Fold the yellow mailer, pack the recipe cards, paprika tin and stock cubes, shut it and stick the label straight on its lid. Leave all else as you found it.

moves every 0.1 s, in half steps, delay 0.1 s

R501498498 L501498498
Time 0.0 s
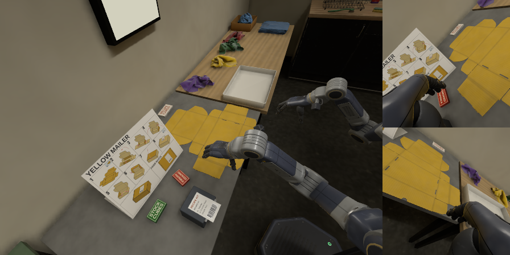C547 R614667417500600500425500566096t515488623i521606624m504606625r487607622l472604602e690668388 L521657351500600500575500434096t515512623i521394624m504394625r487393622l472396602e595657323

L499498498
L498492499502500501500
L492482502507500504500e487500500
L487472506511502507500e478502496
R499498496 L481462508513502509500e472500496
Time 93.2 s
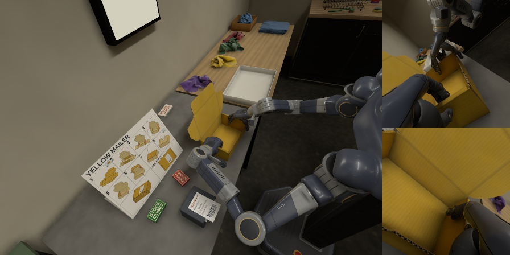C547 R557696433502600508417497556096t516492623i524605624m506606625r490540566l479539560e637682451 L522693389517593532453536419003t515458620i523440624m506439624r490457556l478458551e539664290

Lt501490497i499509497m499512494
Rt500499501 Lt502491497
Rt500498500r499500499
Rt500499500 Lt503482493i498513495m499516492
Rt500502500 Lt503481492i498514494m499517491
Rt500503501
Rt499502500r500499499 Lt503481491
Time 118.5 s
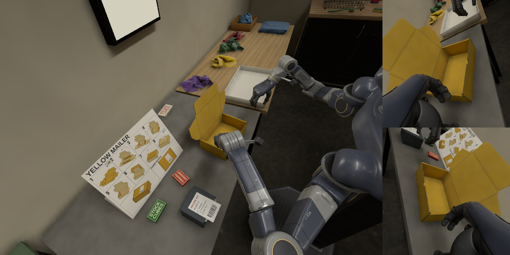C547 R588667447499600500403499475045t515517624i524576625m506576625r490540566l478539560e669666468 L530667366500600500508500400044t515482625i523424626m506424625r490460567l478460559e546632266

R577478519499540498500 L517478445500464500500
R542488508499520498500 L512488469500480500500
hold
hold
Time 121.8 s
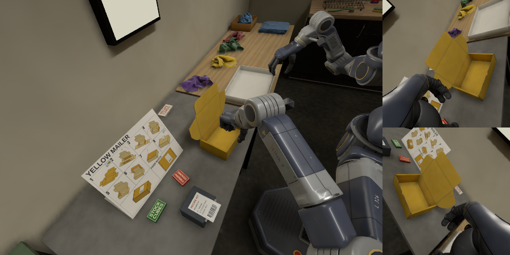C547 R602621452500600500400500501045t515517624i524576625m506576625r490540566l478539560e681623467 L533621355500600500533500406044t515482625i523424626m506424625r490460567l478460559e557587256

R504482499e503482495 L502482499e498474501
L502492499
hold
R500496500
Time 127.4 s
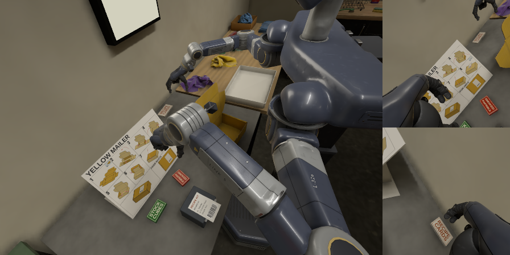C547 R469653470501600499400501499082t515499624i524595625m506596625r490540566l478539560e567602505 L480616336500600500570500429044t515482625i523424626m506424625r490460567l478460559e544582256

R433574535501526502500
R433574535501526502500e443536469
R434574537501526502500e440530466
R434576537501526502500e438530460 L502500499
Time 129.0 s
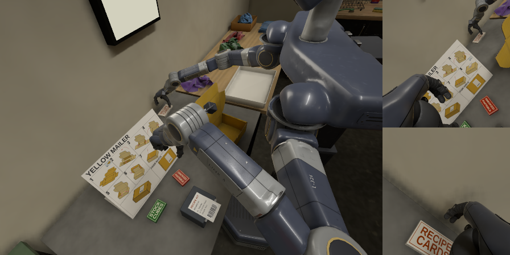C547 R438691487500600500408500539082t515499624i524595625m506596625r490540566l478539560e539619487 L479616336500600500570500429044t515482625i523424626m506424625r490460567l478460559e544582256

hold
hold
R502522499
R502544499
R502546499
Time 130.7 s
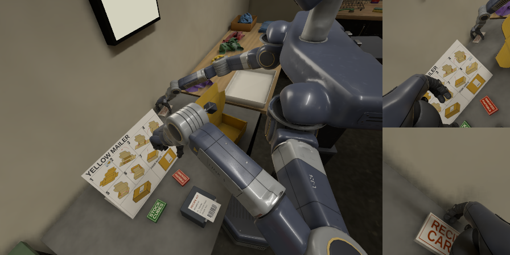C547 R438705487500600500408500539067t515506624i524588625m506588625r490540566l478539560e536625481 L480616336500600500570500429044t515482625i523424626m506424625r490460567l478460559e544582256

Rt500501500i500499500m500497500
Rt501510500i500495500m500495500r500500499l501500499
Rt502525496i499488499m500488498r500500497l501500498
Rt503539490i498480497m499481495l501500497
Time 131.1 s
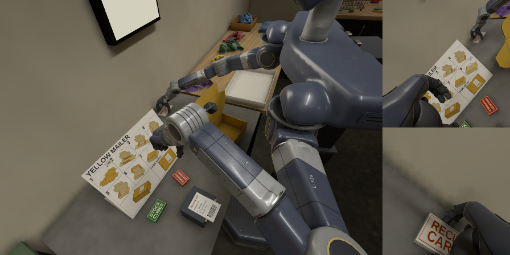C547 R438705487500600500408500539055t515513624i524583625m506583625r490540566l479539559e536625481 L480616336500600500570500429044t515482625i523424626m506424625r490460567l478460559e544582256

Rt503538489i498480497m499481495r500500497
Ri498478496m499479494r500500497l500500498
Rt502534491i499480497m500481495r500500497l500500498
Rt501529493i499483498m500484497r500500497l500500498
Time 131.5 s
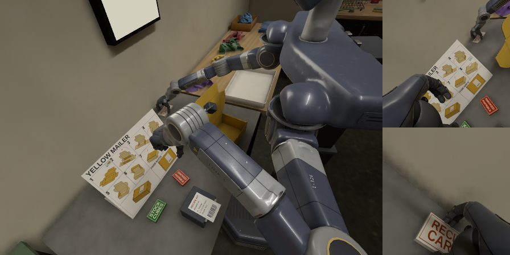C547 R438705487500600500408500539052t516515624i523582625m506582625r490540562l479540556e536625481 L479616336500600500570500429044t515482625i523424626m506424625r490460567l478460559e544582256

Rt501524495i499486499m500487498r500500497l501501498
Rt500519497i499489499m500490498l501501498
Rt500515498i500491500m500492499r500501497l500501498
Rt500512499i500492500m500493499l500500498
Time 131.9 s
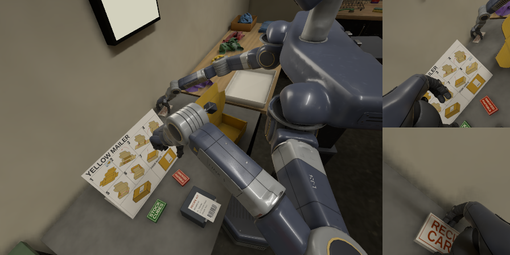C547 R438705487500600500408500539053t515514624i523582625m506582625r490540559l479540553e536625481 L480616336500600500570500429044t515482625i523424626m506424625r490460567l478460559e544582256

Rl500501498
Rt501518497i499491499m500491498r499501499l500501499
R502498499t502524495i499488498m499488497
R502486499t502527495i499487498m499487497r499502499
R502468499e500482515
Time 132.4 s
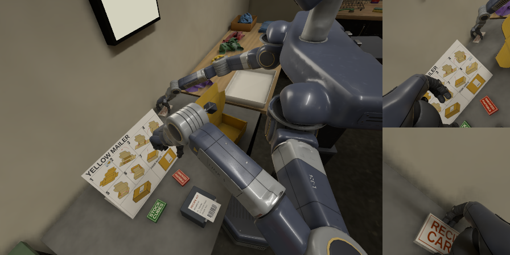C547 R438705487500600500408500539053t515514624i524581626m507581625r490541557l478542551e536625481 L480616336500600500570500429044t515482625i523424626m506424625r490460567l478460559e544582256

R502444501e505470524
R502420501t502525495e509464529
R502404501e509460531
R504398499t502524496i499488499m500489498e504456528
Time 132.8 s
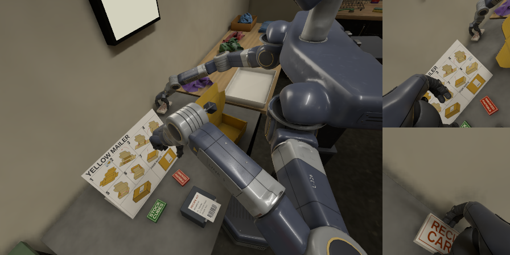C547 R438694487499600500408499539053t515514624i524581625m506581625r490542556l478542551e538619486 L479616336500600500570500429044t515482625i523424626m506424625r490460567l478460559e544582256

R504394499t502523496i499489499
R502394499
R502396499t502522496
R502396499e493448512
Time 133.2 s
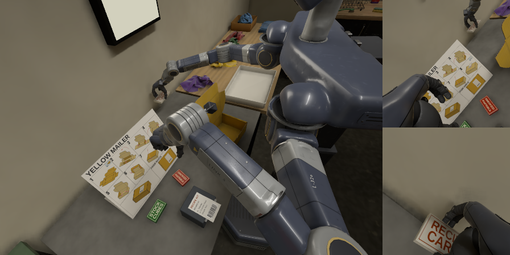C547 R438668487499600500408499539053t515514624i524581626m506581625r490542556l478542551e540608493 L480616336500600500570500429044t515482625i523424626m506424625r490460567l478460559e544582256

R502396499e497444511
R502394499e493448506
R502396501e492452502
R502396499e489448499
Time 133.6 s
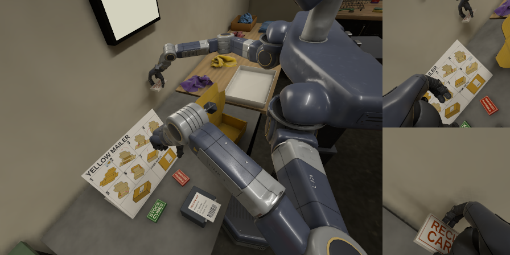C547 R438648487499600500408499539053t515514624i524581626m506581625r490542556l478542551e540599495 L479616336500600500570500429044t515482625i523424626m506424625r490460567l478460559e544582256

R502396499e489446497
R502394499e485448492
R502418499e487460491
R504462499
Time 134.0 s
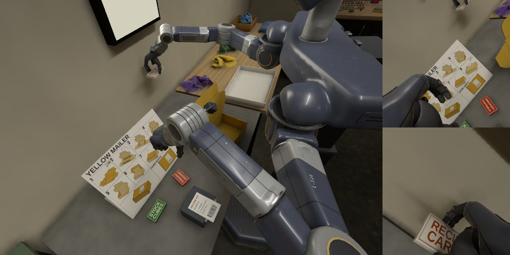C547 R438626487499600500408500539053t515514624i524581626m506581625r490542556l478542551e539587495 L480617336500600500570500429044t515482625i523424626m506424625r490460567l478460559e544582256

hold
R502500501
hold
B497502497
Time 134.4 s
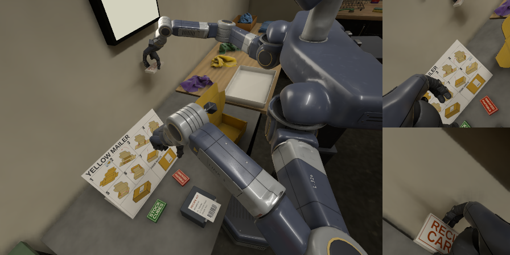C547 R438621487500600500408500539053t515514624i524581626m506581625r490542556l478542551e539585494 L480616336500600500570500429044t515482625i523424626m506424625r490460567l478460559e544582256

B489507486
B478515472
B468522458
B460528447
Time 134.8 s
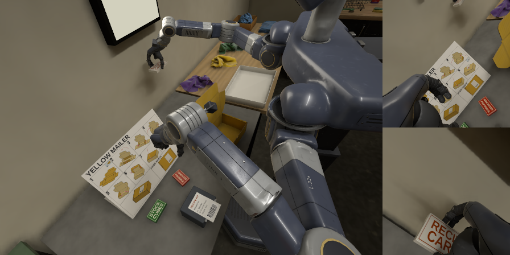C547 R446622490500600499410500543053t515514624i524581626m506581625r490542556l478542551e548585493 L481617338500600499567500426044t515482625i523424626m506424625r490460567l478460559e543582254

R508492491 B454533440
B451536436
B451536435
B453534438
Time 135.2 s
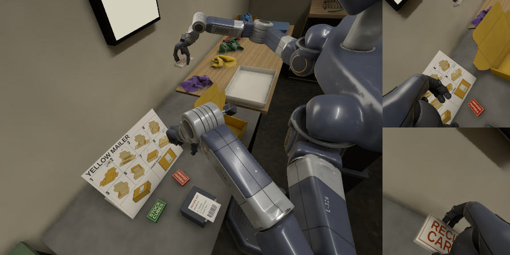C547 R486621495499600500419499558053t515514624i524581626m506581625r490542556l478542551e585585481 L493616339499600500553500415044t515482625i523424626m506424625r490460567l478460559e538582247

B458530444
B466524454
B475517467
B486509482
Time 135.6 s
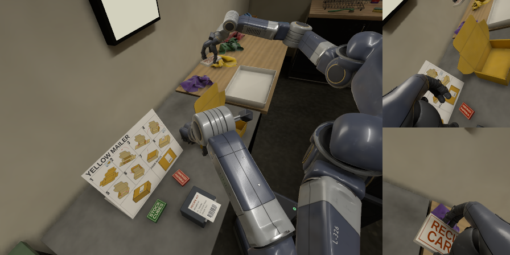C547 R522620494499600500430499571053t515514624i524581626m506581625r490542556l478542551e617585463 L503616338500600500537500407044t515482625i523424626m506424625r490460567l478460559e531582241

R499504504499500498500
hold
hold
hold
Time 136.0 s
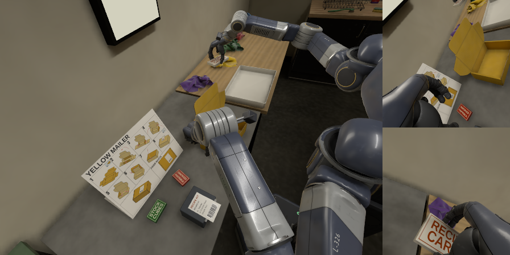C547 R528621493500600500432500573053t515514624i524581626m506581625r490542556l478542551e622585459 L504617339500600500535500406044t515482625i523424626m506424625r490460567l478460559e530582240

hold
R507492494
hold
hold
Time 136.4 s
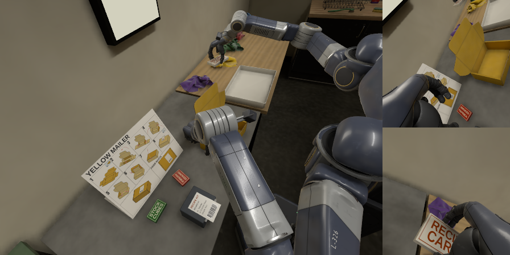C547 R529621493500600500432500573053t515514624i524581626m506581625r490542556l478542551e623585459 L504616339499600500535500406044t515482625i523424626m506424625r490460567l478460559e530582240

hold
hold
R511498453500498500500
R519496404500494500500
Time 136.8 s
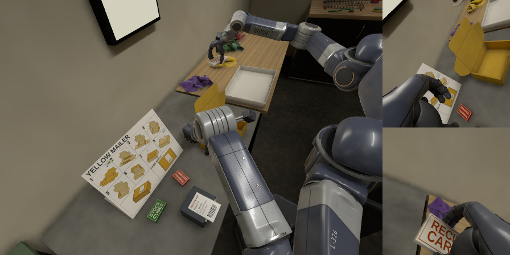C547 R528621494500600500432500573053t515514624i524581626m506581625r490542556l478542551e623585459 L504617339500600500535500406044t515482625i523424626m506424625r490460567l478460559e530582240

R522496387500494500500e530494503
R523498389500494500500
R521498389500494500500
R517498390500494500500
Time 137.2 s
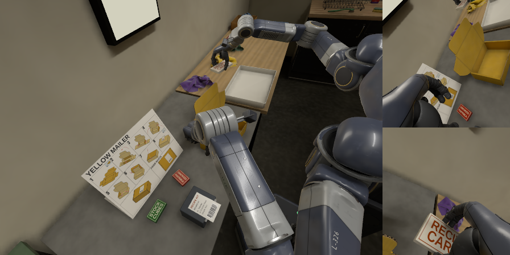C547 R532621472500600500429499570053t515514624i524581626m506581625r490542556l478542551e629584460 L504616339500600500535500406044t515482625i523424626m506424625r490460567l478460559e530582240

R520500392499494498500e491492498
R520504394498494499500e487490498
R518520407498494499500e485498498
R515542425500494500500e483516499
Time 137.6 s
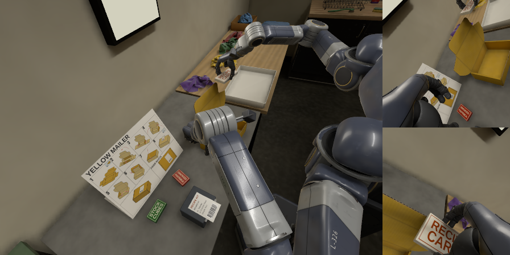C547 R536621448500600500426500567053t515514624i524581626m506581625r490542556l478542551e629583460 L504616339500600500535500406044t515482625i523424626m506424625r490460567l478460559e530582240

R511572447500494500500e490532501
R509594466498494499500e496546501 Le498500501
R506604473498492499500e498558499
R506604473500492500500e497558497
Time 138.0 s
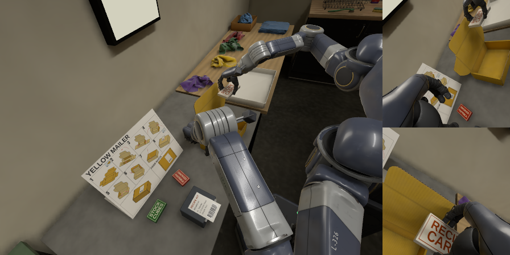C547 R538636436500600500423500564053t515514624i524581626m506581625r490542556l478542551e626589460 L504616339500600500535500406044t515482625i523424626m506424625r490460567l478460559e530582240

R506606473500494500500e496558495
R506604473500494500500e493556492
R507602475501494502500e494558487
R506602477501494502500e496556487
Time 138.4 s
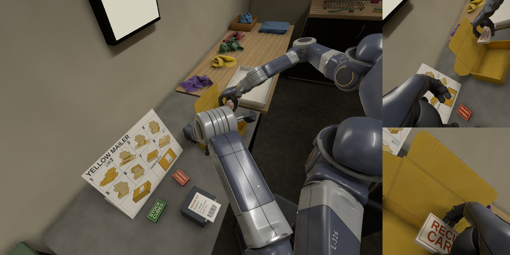C547 R539660430501600500420501560053t515514624i524581626m506581625r490542556l478542551e626602459 L504616339500600500535500406044t515482625i523424626m506424625r490460567l478460559e530582240

R505594482e496550487
R505578488500498500500e496542487
R505544494
R503512497
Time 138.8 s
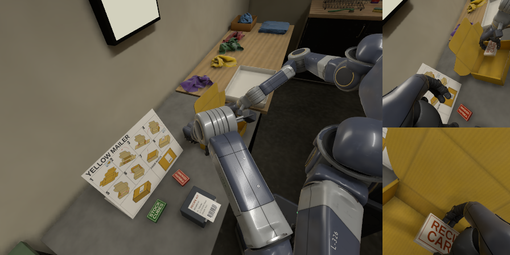C547 R539682426501600500418501557053t515514624i524581626m506581625r490542556l478542551e625614455 L504616339500600500535500406044t515482625i523424626m506424625r490460567l478460559e530582240

hold
hold
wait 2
R502496501
hold
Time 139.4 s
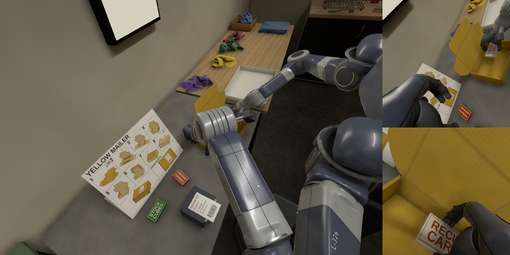C547 R539682426500600500418500557053t515514624i524581626m506581625r490542556l478542551e625614455 L504616339500600500535500406044t515482625i523424626m506424625r490460567l478460559e530582240

R502498501
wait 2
R502528499
R502556499
R502566499e498532486
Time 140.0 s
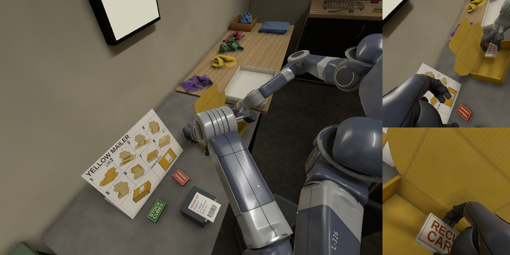C547 R539686426500600500418500557053t515514624i524581626m506581625r490542556l478542551e625617454 L504616339500600500535500406044t515482625i523424626m506424625r490460567l478460559e530582240

R502562499e496528487
R502554499e496528487
R502544499e497524489
R502534499e497518490
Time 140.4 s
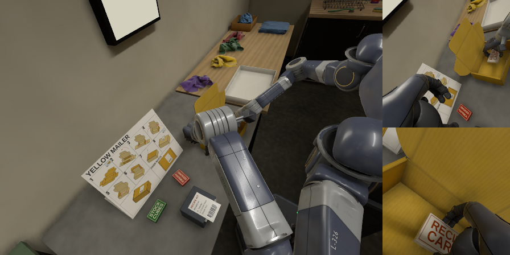C547 R539698426500600500418500557053t515514624i524581626m506581625r490542556l478542551e625622452 L504617339500600500535500406044t515482625i523424626m506424625r490460567l478460559e530582240

R502524499e498512492
R502512499
hold
hold
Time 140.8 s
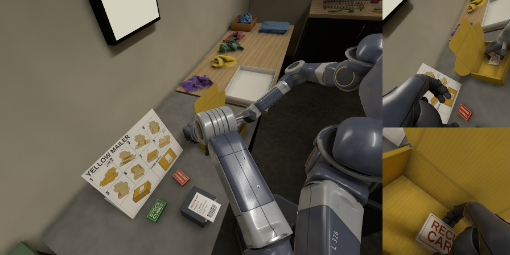C547 R539704426500600500418500557053t515514624i524581626m506581625r490542556l478542551e624625450 L504616339500600500535500406044t515482625i523424626m506424625r490460567l478460559e530582240

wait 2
L504504499
R502496499e501504504 L504510499e498510501
Rt500522496e500510506 L502514499e499518502
Re500512508 L502518499e497522503
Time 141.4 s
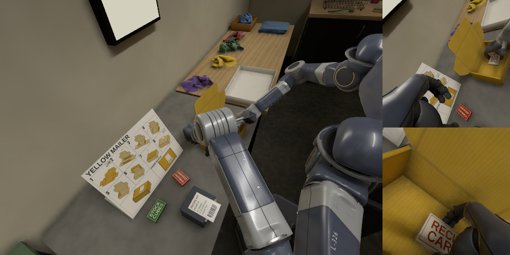C547 R539704426500600500418500557053t515514624i524581626m506581625r490542556l478542551e624625451 L504618339500600500535500406044t515482625i523424626m506424625r490460567l478460559e530583240

Re500510508 L502522499e497524503
Re500512508 L502528499e498528501
Re500516508 L504532499e498532501
Re500518508 L504534499e499536502
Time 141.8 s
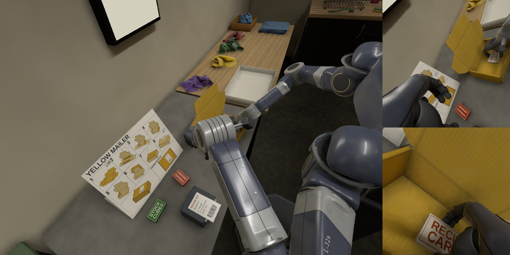C547 R539704426500600500418500557053t514514624i524581626m506582625r490542556l478542551e625628452 L504623339500600500535500406044t515482625i523424626m506424625r490460567l478460559e530588240

Re498518509 L502536501e497538503
Re499518511 L502540501e497540503
Rt502522496e499520511 L502542499e498542501
Re500520508 L502542499e498544501
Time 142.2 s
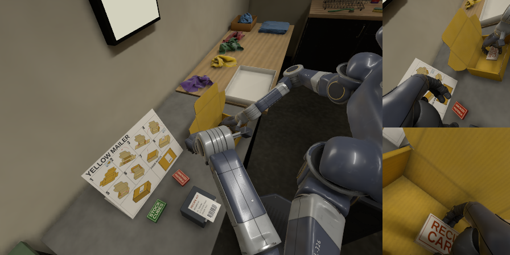C547 R539704426500600500418500557053t514514624i524581626m506582625r490542556l478542551e625632454 L504632339500600500535500406044t515482625i523424626m506424625r490460567l478460559e530597240

Re500518506 L502540499e498542501
Re500516506 L504540499e498540501
Re498516507 L504540499e498538501
Re498518507 L502538499e498538501
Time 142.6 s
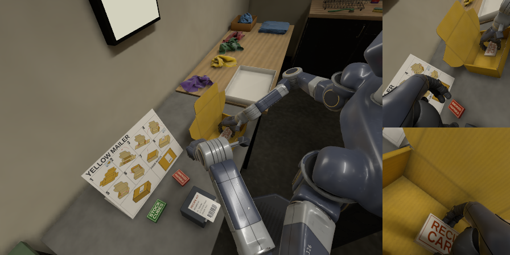C547 R539704426500600500418500557053t514514624i524581626m506581625r490542556l478542551e625636456 L504641339500600500535500406044t515482625i523424626m506424625r490460567l478460559e530606240

Re498518507 L502534499e499538502
R502500499e498518507 L502530499e499536502
Re499516504 L502528499e499532502
Re499514502 L502524499e499526502
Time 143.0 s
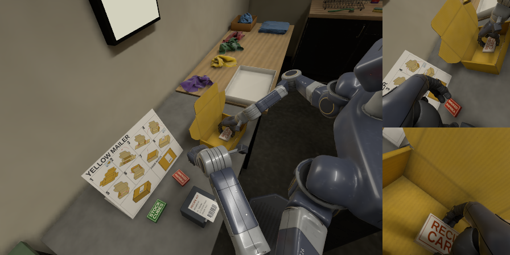C547 R539704426500600500418500557053t514514624i524581626m506581625r490542556l478542551e625640457 L504649339500600500535500406044t515482625i523424626m506424625r490460567l478460559e530614240

Re499510502 L504518499e499520502
Rt503522496 L504514499e499512502
L502508499e498510501
hold
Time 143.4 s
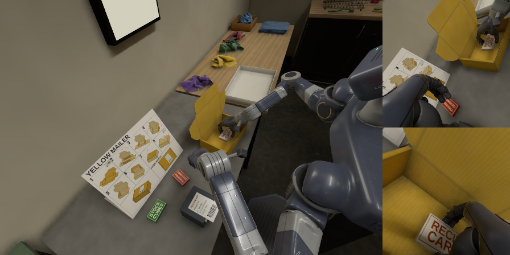C547 R539704426500600500418500557053t515514624i524581626m506581625r490542556l478542551e625643458 L504654339500600500535500406044t515482625i523424626m506424625r490460567l478460559e530619240

hold
hold
hold
Rt501512498i499494499m500494499 L486520510500520500500t500507500i500493500m500494500
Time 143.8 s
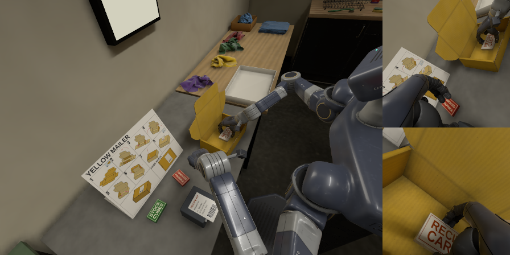C547 R539704426500600500418500557053t516514624i524581626m506581625r490542556l478542551e625643458 L504654339500600500535500406044t515482625i523424626m506424625r490460567l478460559e530620240

Rt500501500i500499500m500499500 L469540522500538500500t500515500i500485500m500485500
R500502500t500499500i500501500m500501500 L460548527500546500500t500515500i500485500m500485500
R500500500t500498500i500503500m500503500 L461546524500546500500e458542542
R502494499t500497500i500504500m500504500 L463546524500546500500
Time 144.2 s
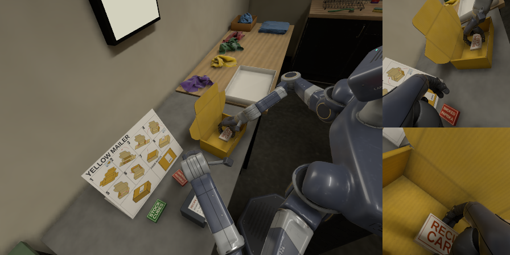C547 R539704426500600500418500557057t516511624i524583625m506583625r490542556l478542551e625643458 L496664344500600500503500400074t514497625i523409626m506408626r490460567l478460559e521630248

R504484499t500494500i500506500m500506500r500499502l500499501 L465544523501546502500
R504464499i500503500m500503500r500499504 L463546524501546502500
R502444501t500497500l501498505 L461546524501546502500
R502422501r500499506l500499503e498458507 L461544524500546500500e461518566
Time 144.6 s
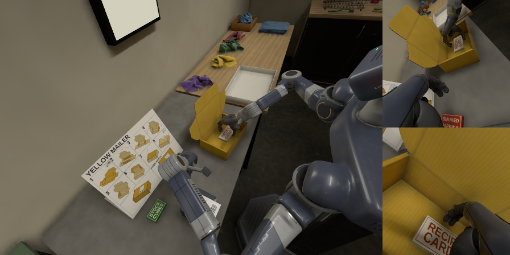C547 R539698426500600500418500557067t516506624i524588625m507588625r490541559l478541552e625641458 L489673349500600500473500404076t514499625i523408626m506408625r490460567l478460559e515636256

R509408502500498500500l500499503e505448509 L464544526500546500500e463512572
R527414506500492500500r500499505l500500502e534452509 L464544526499546502500e466508575
R551428516500484500500r500500502 L465546523499544502500e471506578
R577446527500474500500r500500502l501500502 L472548519501534502500e477508570
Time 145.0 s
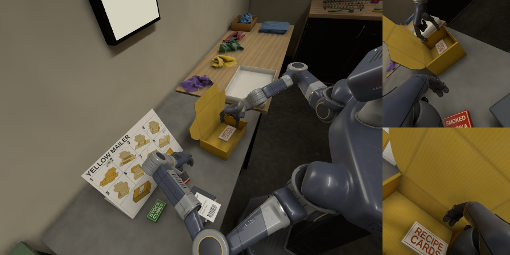C547 R543680427500600500416500554067t516506624i524587625m507587625r490540565l478540557e628631460 L480683354500600500442500419076t514499625i523408626m506408625r490460567l478460559e507640272

R598460533500468500500 L481546514501524502500
R607466535500466500500l500500502 L492528507501514502500
R607466535498466501500
R605468535498464501500l500500501 L501500498
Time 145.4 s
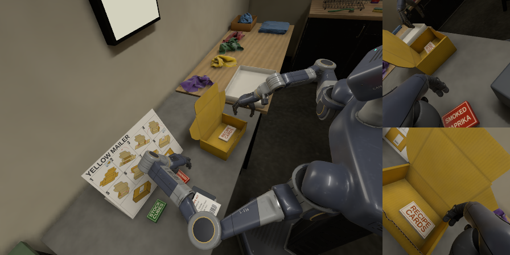C547 R564671435500600501405500532067t516506624i524587625m507587625r490540566l478539559e658628457 L476691357500600500429500429076t514499625i523408626m506408625r490460567l478460559e504642283

R605468535500464500500
R605468537499466498500
R598470535499468498500
R560482519498478501500
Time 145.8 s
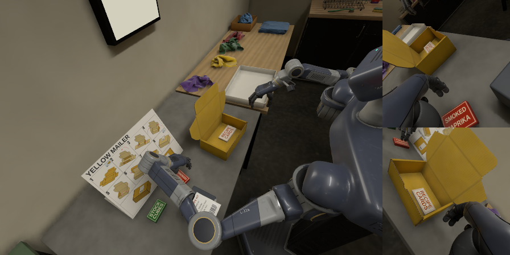C547 R587664443500600501400499507067t516506624i524587625m507587625r490540566l478539559e685634442 L476691357500600500429500429076t514499625i523408626m506408625r490460567l478460559e504642283

R521494506
hold
hold
hold
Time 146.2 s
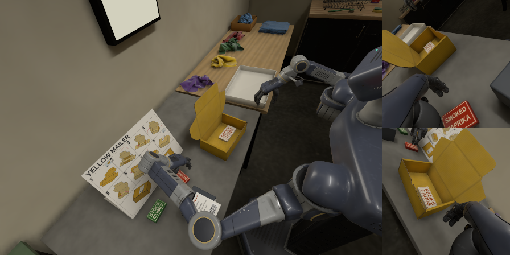C547 R591663444499600500400499500067t516506624i524587625m507587625r490540566l478539559e690637436 L476691357500600500430500429076t514499625i523408626m506408625r490460567l478460559e504642283

hold
hold
R501500498
hold
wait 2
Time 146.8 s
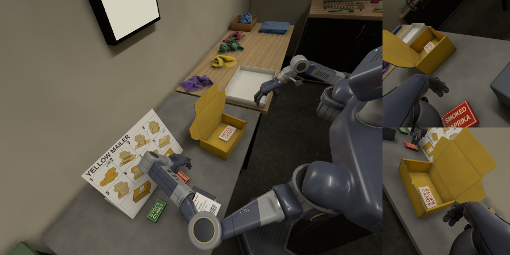C547 R591663444499600500400499500067t516506624i524587625m507587625r490540566l478539559e690637436 L476691357500600500430500429076t514499625i523408626m506408625r490460567l478460559e504642283

L501522496500498500500
L499544496
L499548496
L501540498
